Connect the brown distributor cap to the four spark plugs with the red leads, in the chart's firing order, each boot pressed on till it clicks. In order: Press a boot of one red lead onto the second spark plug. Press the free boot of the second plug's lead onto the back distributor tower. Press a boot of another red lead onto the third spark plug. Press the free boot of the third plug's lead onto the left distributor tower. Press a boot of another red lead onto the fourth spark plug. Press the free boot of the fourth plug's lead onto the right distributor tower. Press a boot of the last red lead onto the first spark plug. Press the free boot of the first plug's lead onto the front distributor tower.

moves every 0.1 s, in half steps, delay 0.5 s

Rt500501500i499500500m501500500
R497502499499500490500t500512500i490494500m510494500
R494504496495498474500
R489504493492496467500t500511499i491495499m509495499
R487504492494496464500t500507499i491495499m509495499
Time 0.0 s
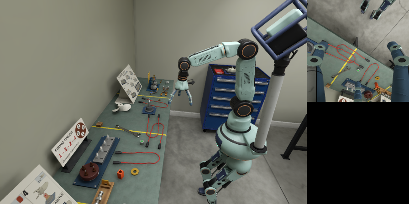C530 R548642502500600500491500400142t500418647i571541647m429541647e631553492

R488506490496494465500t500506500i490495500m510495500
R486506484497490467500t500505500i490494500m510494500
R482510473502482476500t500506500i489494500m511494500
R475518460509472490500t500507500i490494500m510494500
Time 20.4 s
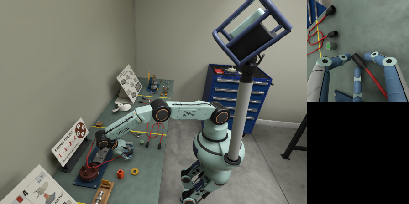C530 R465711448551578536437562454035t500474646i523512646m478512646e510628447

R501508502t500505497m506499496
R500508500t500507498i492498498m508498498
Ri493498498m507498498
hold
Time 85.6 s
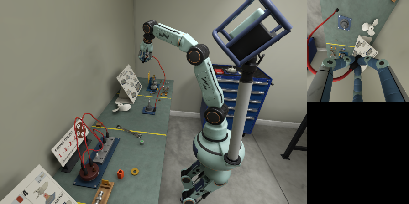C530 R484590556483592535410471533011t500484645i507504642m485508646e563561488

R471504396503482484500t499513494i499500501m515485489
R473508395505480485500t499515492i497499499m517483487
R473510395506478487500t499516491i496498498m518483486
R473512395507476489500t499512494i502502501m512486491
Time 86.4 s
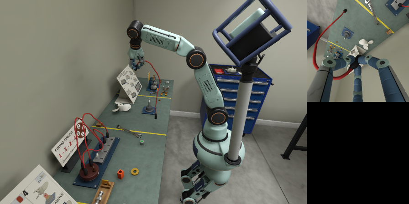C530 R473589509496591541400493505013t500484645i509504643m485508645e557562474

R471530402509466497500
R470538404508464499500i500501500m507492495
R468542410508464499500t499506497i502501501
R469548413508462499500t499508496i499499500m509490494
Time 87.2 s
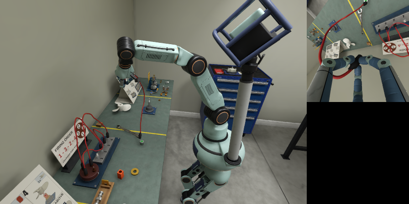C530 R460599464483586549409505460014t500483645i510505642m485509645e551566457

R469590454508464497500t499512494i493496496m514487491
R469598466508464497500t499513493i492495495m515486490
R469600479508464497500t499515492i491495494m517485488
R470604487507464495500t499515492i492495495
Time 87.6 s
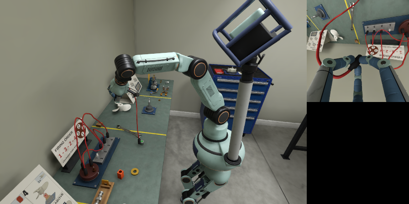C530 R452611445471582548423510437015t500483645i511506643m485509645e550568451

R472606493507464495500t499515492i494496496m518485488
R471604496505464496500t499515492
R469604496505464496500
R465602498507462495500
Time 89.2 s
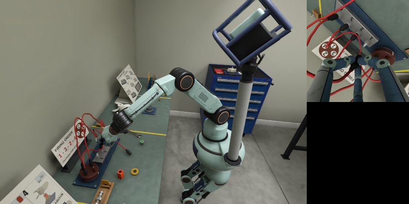C530 R431673431446580527491527404012t500484645i509503642m485509646e535581446

R491510503501494502500t499515492i493497496m518484487
Rt499511494i498500499m514486491
Rt499510495i500501500m512487492
Rt499510495
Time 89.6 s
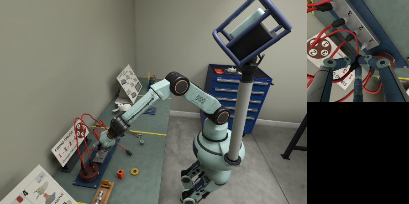C530 R425684432444580521506529405012t500484645i509503642m485510646e529588446

Rt499510495
hold
hold
R502504499501502491500
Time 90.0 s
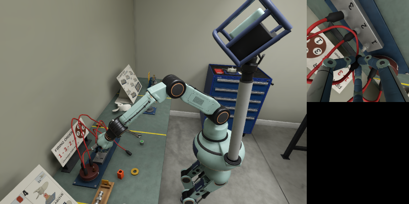C530 R421688432442580518513530406012t500485645i509503642m485509645e526591447

R502508499502502482500
R502512499502500487500
R498514501
R496510506
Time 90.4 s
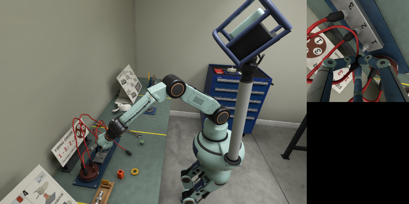C530 R421688432442580518512530406012t500485645i509504642m485510646e526591447

R493506509
R496510506
R498516501
R499522498
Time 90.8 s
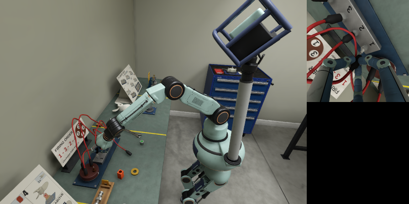C530 R422690432449584519514530406012t500485645i509504642m485510646e525593446

R500526500
R498526501
R498530501t499511495i498500500m513486491
R496534501499500498500i491496495m517489490
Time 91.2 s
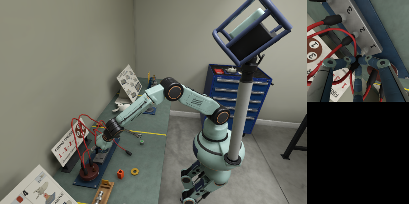C530 R421693434449584519514530406012t500485645i509504642m485510646e523596447

R494538502t500513494i489494494m519489489
R495530504t500514493i489494493m520488488
Ri491496496
hold
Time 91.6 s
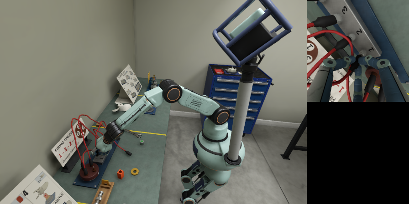C530 R420697434449584519514530406012t500485645i509504642m485509646e522598446

R491516503
R491514503i494497499m516487490
R492506503t500508496i500501502m510491494
R492498503t500497500i511507506m498498499
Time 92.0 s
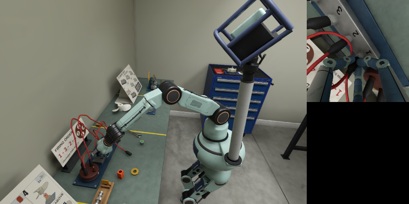C530 R421700433449584519515530406010t500484645i506502639m486509645e521600446

R494494502t500490502i518511508m490502502
R498490501t500489502i519511507m488503502
R502486499t500489502i512507504m487503503
R506488500t500492501i505503501m494502501
R510482499t500494501m498500500
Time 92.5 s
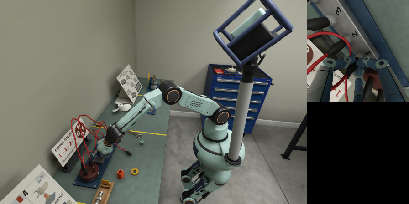C530 R421700433449584519515530406007t500485645i504502638m489510645e521600446

R517472494t500499500
R526456489t500502500
R533448490499500498500t500503500m501500500
R534448501497504491500
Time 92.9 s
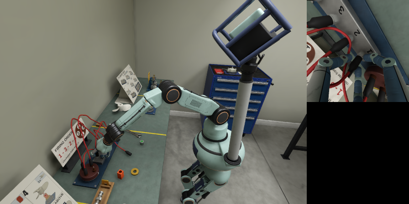C530 R421698433449584519515530406034t500475646i522513646m479513646e522598446

R534454511493508481500
R530470519491512474500t500501500
R527486522489512468500
R526498525486510467500
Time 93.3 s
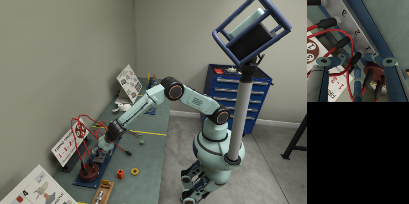C530 R424692432449584519515530406039t500471647i523513646m476513646e526593446

R526502525485510469500
R526506525485510469500
R524508525485510469500
R522510526484508467500
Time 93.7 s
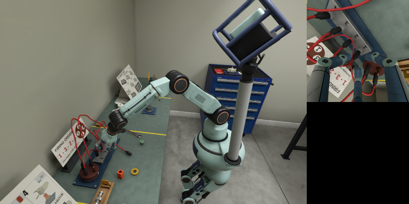C530 R432682434461590517513524404037t500473647i523513646m477513646e530586449

R522510526484508467500
R522512526483508470500
R522514526483508470500
R523518524483508470500
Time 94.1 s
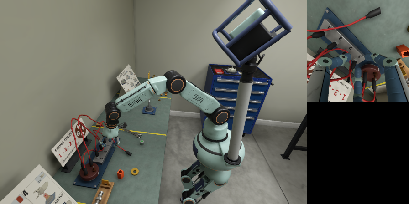C530 R439683439485598509509510401037t500474647i523513646m477513646e527588454

R523520524483508470500
R521522524481508471500
R520524520480508469500
R519528519480506469500
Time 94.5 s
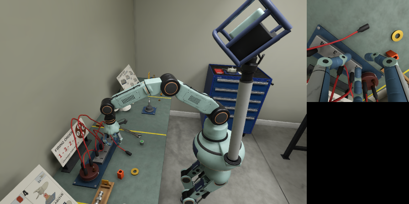C530 R445685444508600497504497400037t500474647i523513646m477513646e521595459

R519532517481508471500
R517536513482510473500
R514540510480508473500
R513544506481506477500
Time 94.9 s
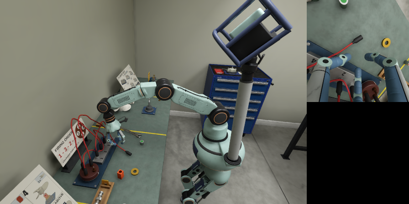C530 R450689449529594483495483402037t500474647i523513646m477513646e515605465

R511544502488506483500
R508528499493504492500
R504510499
R500500500500500500500
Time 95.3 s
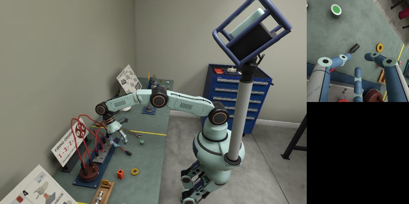C530 R455695452548582467484472405037t500474647i523513646m477513646e509622471

hold
hold
R520516484499500498500
R536530470499498496500
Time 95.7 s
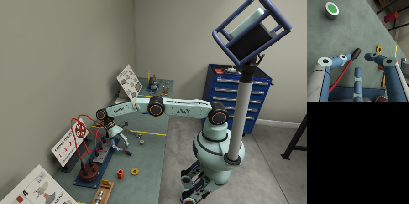C530 R457703453556571458476465410037t500474647i523513646m477513646e507638474

R528534477
R510534492
R502524499
hold
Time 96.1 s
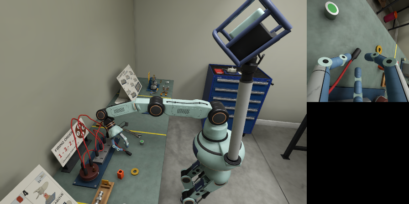C530 R457703453556571457476465410037t500474647i523513646m477513646e507638474

hold
Rt500497501
Rt500500501i499499500m501498500
R499506498t500510500i490494500m510494500
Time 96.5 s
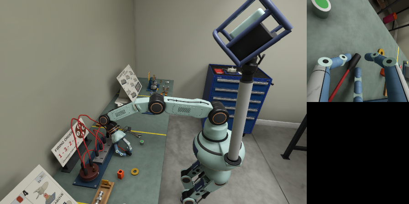C530 R463710448557570457476464410037t500474647i523513646m477513646e507633472

R497508499
R497508499t500507500i490494500m509494500
R499508498t500498501i495497500m499499500
R499508498t500501499i497498498m504496497
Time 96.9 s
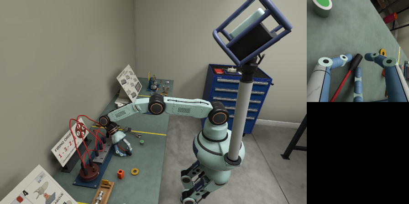C530 R463711449557570458476465409035t500475646i523513646m478514646e507633472

Rt500506497i491495494m510492494
Rt500511495i485492491m516489491
R499508498t500511495i484491491m516489491
Rt500511495
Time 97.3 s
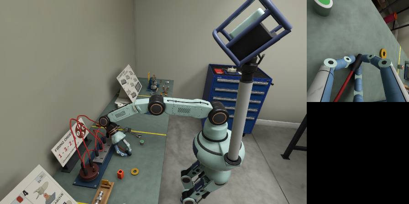C530 R463711449557570458476465409018t500484646i515509647m485510647e507634472

Rm513489492
Rt500511495i482492490m514488491
R497492497501500502500t500514493i478489487m517486488
R494472496501500504500m518485488
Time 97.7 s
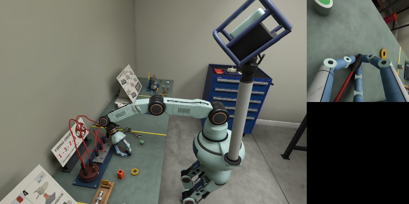C530 R463712449558570458476465409016t500485645i515508646m487510646e507635472

R489454487507498514500i482491489
R484444478513494525500t500511495i490495494m513490492
R479446471517492530500m513490492
R473454467518492532500
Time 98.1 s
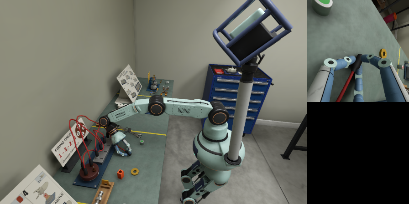C530 R463712448558570457476464410016t500485645i515508646m487510646e507635472

R470460464517492534500m513489492
R469464462517492534500
R467468461517492534500t500512494i489494494
R467472461517492534500i490494494
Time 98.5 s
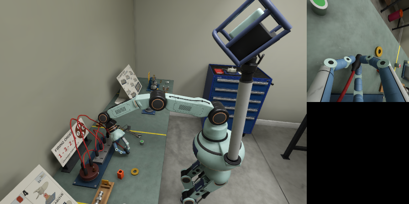C530 R460703446551577462482467407013t500485646i512506645m487509646e509622470

R466476459517490534500i490494495
R466478459517490534500t500513494i489493494m514488491
R466480459517490534500t500512494i490494495m513488492
R466480459516490533500t500514493i488493493m515487490
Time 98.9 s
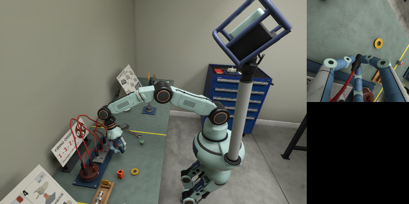C530 R453695438531592476495476403014t500484646i512507645m487509646e515606462

R466482457514490533500t500516491i486492491m517486488
R466484457514490533500t500517491i484491490m518485487
R466486459517488534500
R466488459517488534500t500514493i489493493m514487490
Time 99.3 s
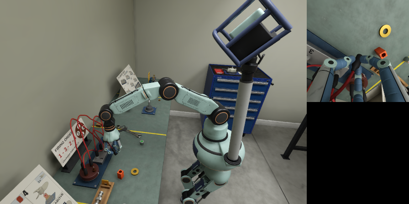C530 R445690430508599489507489401014t500484646i512506645m487509646e520598454

R466490457516488533500t500513493i490493494m514488491
R464492458516486533500t500515492i488492492m516487489
R466502459512488528500t500517491i486491491m518485488
R469516462508490523500
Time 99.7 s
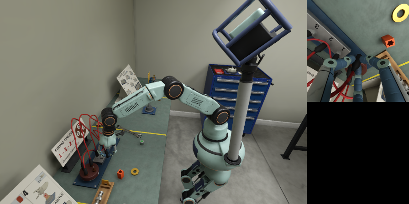C530 R437686421483599500515502401013t500485646i512506645m486508646e525593447

R479516476505494513500
R492508490502498506500t499516491i487491492m517486488
Rt499513493i491493495m513488491
Rt499512494i492494496m512488493
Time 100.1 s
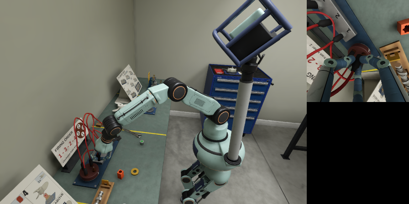C530 R428683412459591509523519405014t500484646i512506645m486508646e527593441

hold
Rm512488492
Rt499513494i492494495
R499500503
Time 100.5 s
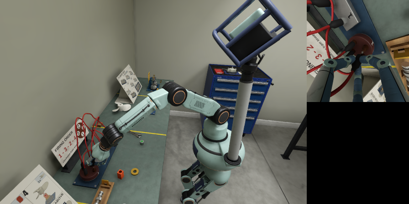C530 R424686406449586510525526407013t500485646i512506645m486508646e526596437

hold
hold
hold
hold
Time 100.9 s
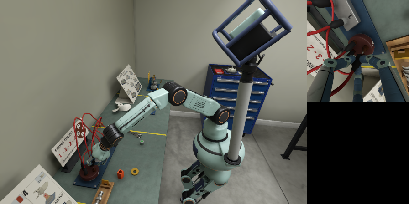C530 R424685407449586510525526407014t500484646i512506645m486508646e526596437

R497506499497500491500t499514493i493495496
R496514499494500483500
R496516499
R497514499499500496500
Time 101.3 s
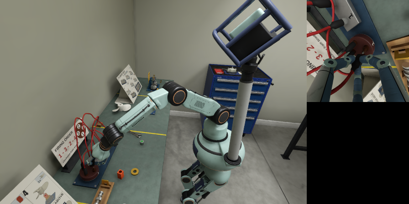C530 R424686407449586510525526407014t500484646i512506645m486508646e526596437

R502514499
R502520499
R500524500t499514493i494495497
R498526501
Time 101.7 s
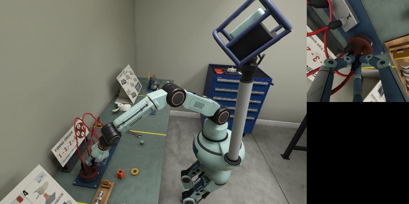C530 R423687407455589508526522406014t500484646i512506645m486508646e525599437

R498526501t499515493
R498530501t499515492i493494496m513488491
R496534501t499517491i491493495m515487490
R494538502t499519489i489491493m517486488
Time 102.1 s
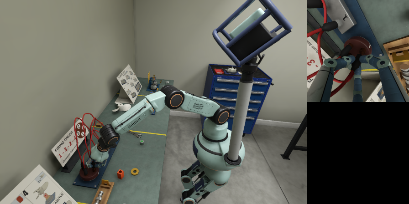C530 R423691407456590508526521406014t500484646i512506645m486508646e523601437

R494532502t500516492i483491489m521490487
hold
hold
hold
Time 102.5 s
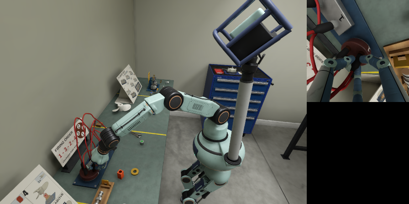C530 R423695407456589507526521406014t500484646i512506645m486507646e522603437

hold
R494516502t500514493i487493493m519491490
R497508503t500506498i494497498m508496497
R499502503t500499500i501500500m499500500
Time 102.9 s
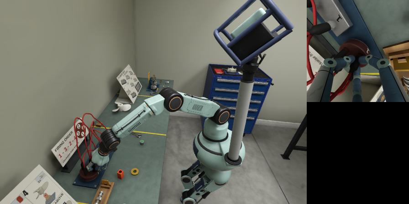C530 R423697406456589507526521406013t500484646i510505643m485506645e522605436

R501498502t500497500i502501500m498501500
R500496500t500495500i504502500m496502500
R502490499t500492500i510506502m494504500
R508478499i510506503m494505500
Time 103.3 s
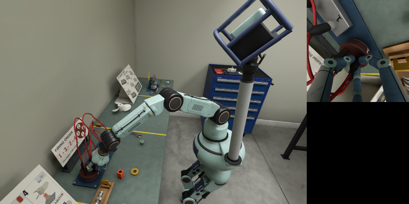C530 R423697406456589507526521406013t500484646i510505643m485506646e522605436

R516468498m496504500
R524456496i504503502
R530442494i502502501
R548434491499500498500
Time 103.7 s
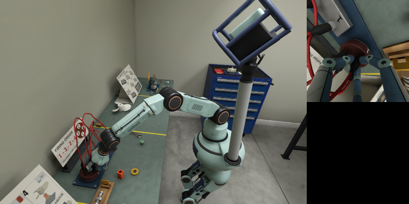C530 R423696407456590508526521406019t500481646i512506643m482508646e522604437

R562434490
R562450490501500497500
R558468490
R554478491
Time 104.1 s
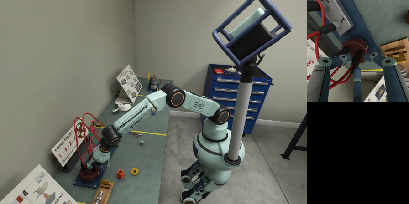C530 R426689406456589508526521406035t500474646i521512646m477513646e525598437

R558480490499500496500
R574478486
R588478485
R578484487
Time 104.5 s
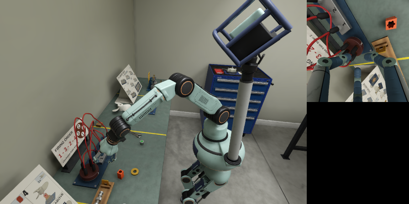C530 R438676404456590507527521406036t500474646i522513646m477513646e535584439

R556490491500500500500
R530496496
R508500499
hold
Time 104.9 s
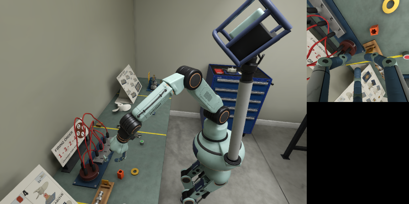C530 R452671402458590507527520406036t500474646i522513646m477513646e544575441

hold
hold
hold
hold
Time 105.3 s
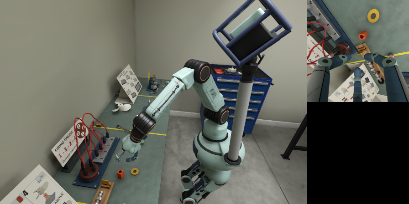C530 R465668400457590507527520406036t500474646i522513646m477513646e552569442

hold
hold
hold
hold
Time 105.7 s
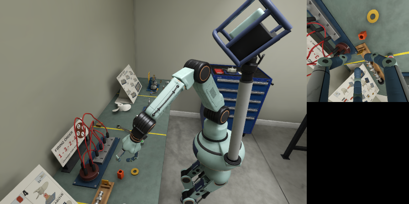C530 R465668400457590507527520406036t500474646i522513646m477513646e552569442

hold
hold
hold
hold
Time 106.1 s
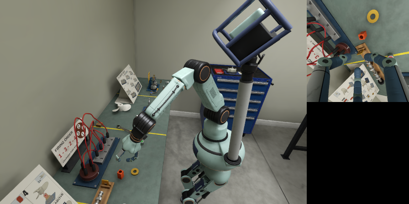C530 R465668400458590507527520406036t500474646i522513646m477513646e552569442

hold
hold
hold
hold
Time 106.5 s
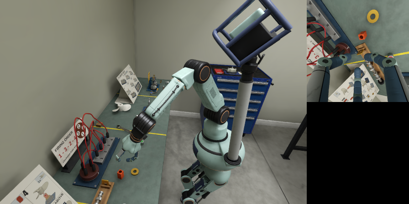C530 R465668400458590507527520406036t500474646i522513646m477513646e552569442

done
